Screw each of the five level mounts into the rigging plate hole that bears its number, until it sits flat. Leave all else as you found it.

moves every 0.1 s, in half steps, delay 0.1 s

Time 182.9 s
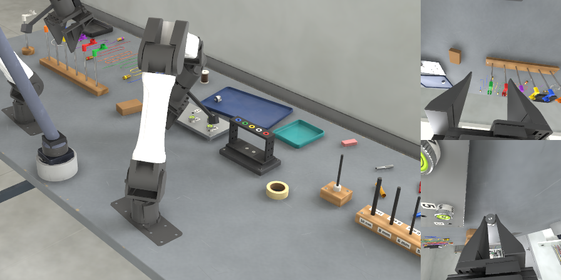C531 R474718634445581522469504405019 L400680676521597514436503577075

hold
R491514503499490504500
R491520503501486503500
R489524502
R489524502499488504500
R490518501498490503500
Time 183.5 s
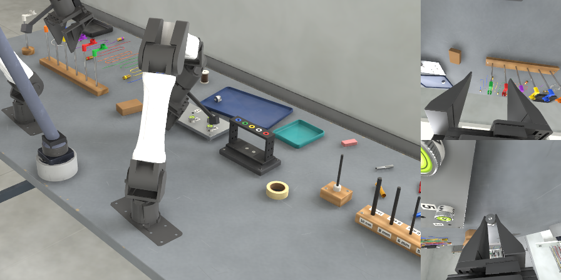C531 R474719634445581521471505404019 L400680676521597514436503577075

R490516501
hold
R492510502498494503510
R492508502498496503505
hold
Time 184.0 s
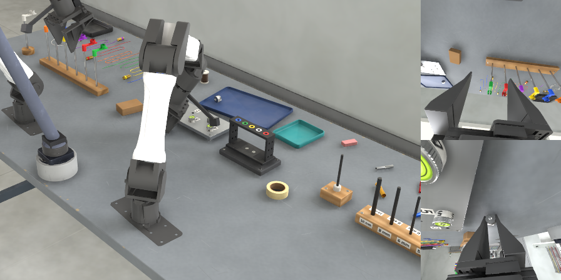C531 R474721634444581519474505404026 L400680676521597514436503577075

hold
R492508502497496505516
hold
hold
hold
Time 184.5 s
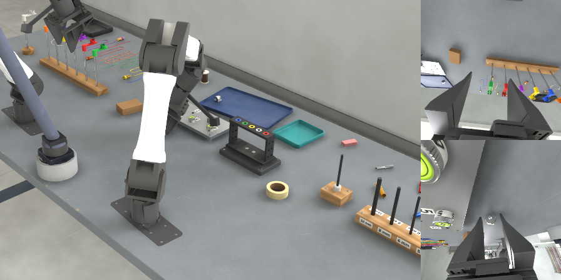C531 R474721634444581519474505404040 L400680676521597514436503577075

R493508500496498502500
R505512489483504486500
R519516479472512467500
R527512477461518443500
R531506480457522423500
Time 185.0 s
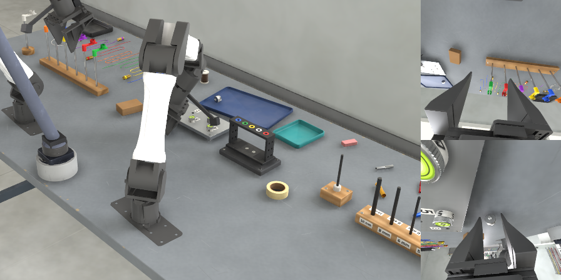C531 R474721634447583518474504404040 L400680676521597514436503577075

R528498483461522411500
R526492483464522406500
R527488482466520403500
R528488483471518403500
R525492488476514407500
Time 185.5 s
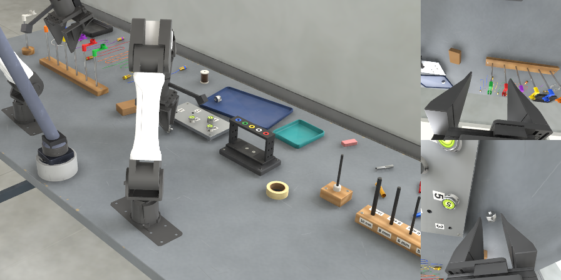C531 R474719634488599505468501405040 L400680676521597514436503577075

R520496492480510415500
R512502496485504432500
R506506499491502453500
hold
R509500497
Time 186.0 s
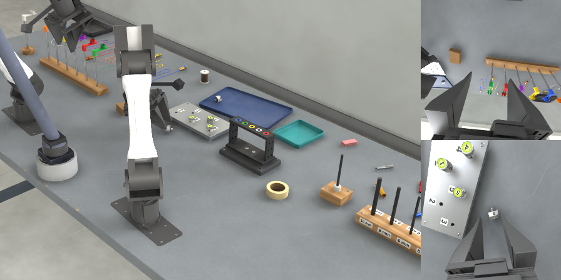C531 R473720635529596496467506406040 L400680676521597514436503577075

R508498498496502488500
hold
R506504499
R504510498
R504522498494494494500
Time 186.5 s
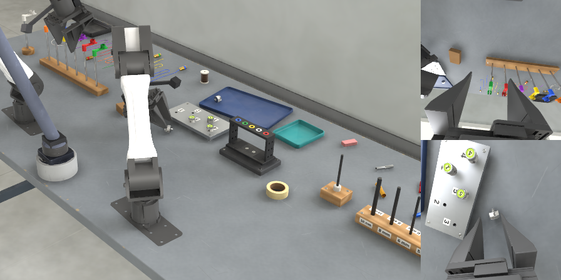C531 R474719635534594496467508406040 L400680676521597514436503577075

R507534497493488493500
R507540493493486493500
R508544488490486493500
R507536490492488494500
R506526499
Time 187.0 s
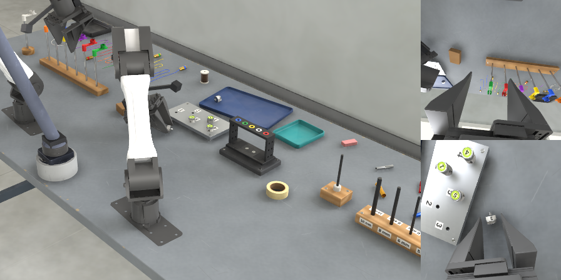C531 R474722633535593494470505405040 L400680676521597514436503577075

R504520501496492495500
hold
hold
R504516501498496496477
hold
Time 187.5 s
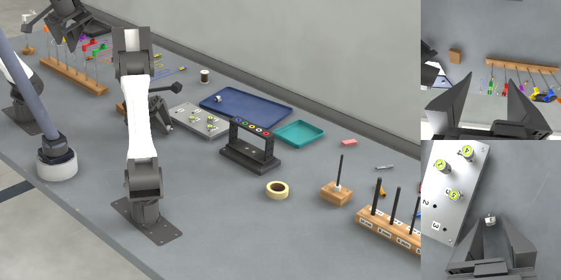C531 R475723633535593494472504404038 L400680676521597514436503577075

hold
R503516499498496496495
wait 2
R503510499
R501490506505496496500
R499468512513498499500
R494456516518504505500
R489448524526512515500
R485434540542528528500
R481426562557546545500
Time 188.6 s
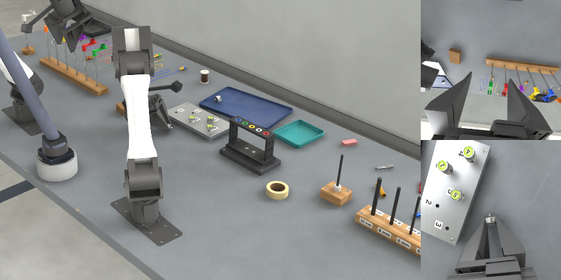C531 R475721633534594496471507405019 L400680676521597514436503577075

R487424588571570562500
R498424607580588578500
R511432613582598586500
R517440608577598590500
R519442602571590588500
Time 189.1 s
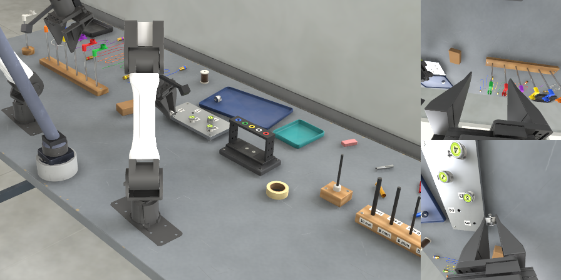C531 R478714644507598520431519431019 L400680676521597514436503577075

R521448591565578582500
R519486561544562568500
R517522536522544551500
R507532519509526533500
R499530512503514521500
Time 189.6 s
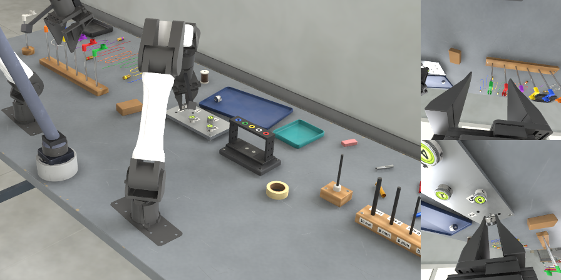C531 R486713654486588546405501470019 L400680676521597514436503577075

R494532506
hold
hold
hold
R496538502498502506500
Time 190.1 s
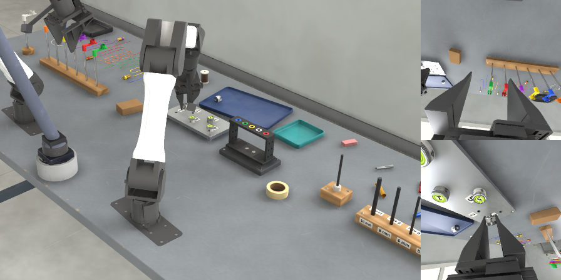C531 R486713655484586548404497474019 L400680676521597514436503577075

R497544505501502506500
R496550502
R496550499499500504500
R496542499
R496534502499500504500
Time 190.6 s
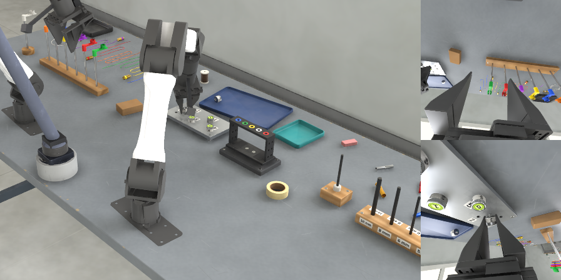C531 R486716654484586549404497474019 L400680676521597514436503577075

R496530502
R496530502497500505510
R496530499497500505505
hold
hold
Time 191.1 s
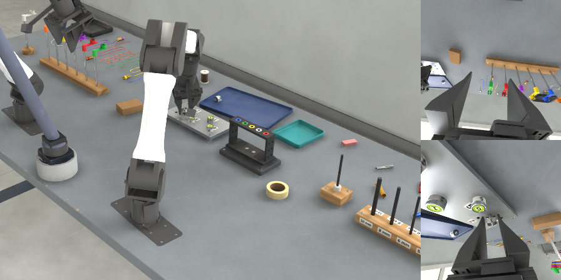C531 R486717654484586549404497474024 L400680676521597514436503577075

R496528499497500505518
hold
hold
hold
R496522499498500506500 L507502500498498499467
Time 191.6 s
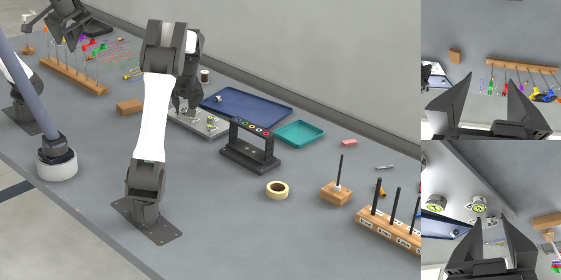C531 R486717655484586549404497474042 L400680676521597514436503577075

R498490503505500503500 L542506499492486490500
R499454504513502502500 L584514496480470479500
R509428489513510499500 L636524490462452474500
R518408466509522497500 L679534485445438471500
R530394423498542499500 L704542475432428476500
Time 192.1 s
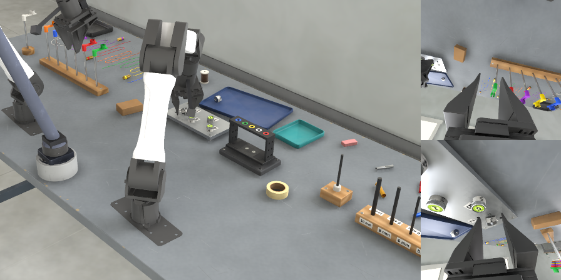C531 R486715654484585550403497475042 L408682675523597506429512569042

R542398376486562503500 L716544469426424482500
R553420324470580509500 L721542465422420491500
R556446283457592514500 L724540464421420500500
R556462265450598517500 L722542466418418510500
R549466261448600520500 L720542466416418521500
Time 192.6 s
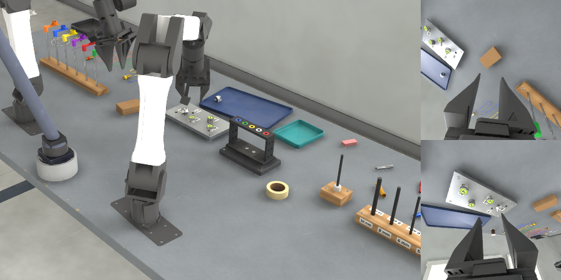C531 R493698634499587549401494508042 L441694669525593474409532526042

R543460267449600519500 L710544463415420537500
R539456273452598518500 L695546457416424547500
R534454287458592515500 L672554459427436548500
R529456305464584514500 L641560462439450544500
R526460349474568509500 L603562472
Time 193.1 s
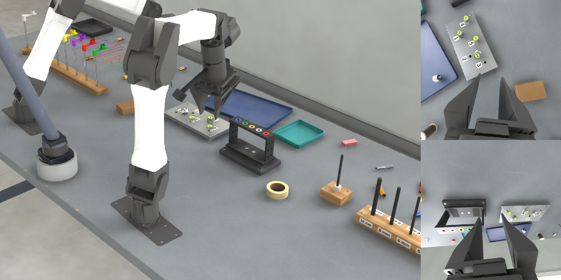C531 R505690598510596525422492562042 L475705665522580445403512478042

R520464398485548504500 L570558482473480518500
R510474439492530502500 L534550485484488513500
R502480468497516498500 L512540486489494509500
L508528488
L509520489493498503500
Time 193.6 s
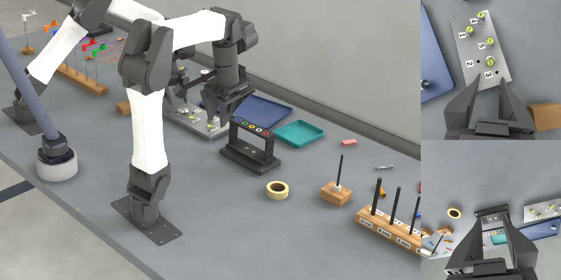C531 R509687583511598515439495579042 L484714662519575436405496468042

hold
hold
L525498481499496497500
L543478471504494491500
L552466458506498484500
